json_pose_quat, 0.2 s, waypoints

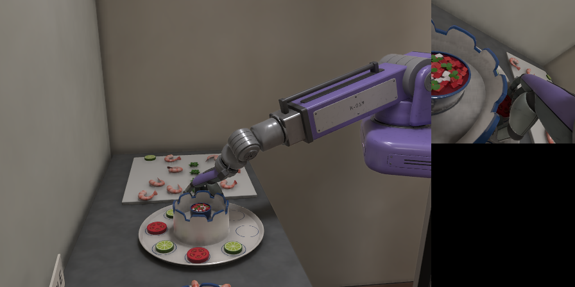R 561 279 10, 0 0 -100, 98 -21 0, 25, tips 16 17 107, 16 79 106, 7 35 84, -8 31 77, -18 32 69. Base. Camera 244 1231 532, 27 -91 -31, -96 -28 -1
{"arm": {"position": [0.561, 0.279, 0.010], "rotation": [0.001, -0.777, -0.629, 0.001], "gripper": 0.025, "thumb": [0.016, 0.017, 0.107], "index": [0.016, 0.079, 0.106], "middle": [0.007, 0.035, 0.084], "ring": [-0.008, 0.031, 0.077], "little": [-0.018, 0.032, 0.069]}, "base": [0.000, 0.000, 0.000]}

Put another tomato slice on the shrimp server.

{"arm": {"gripper": 0.028, "thumb": [0.015, 0.015, 0.108], "index": [0.015, 0.081, 0.109], "little": [-0.017, 0.032, 0.069]}}
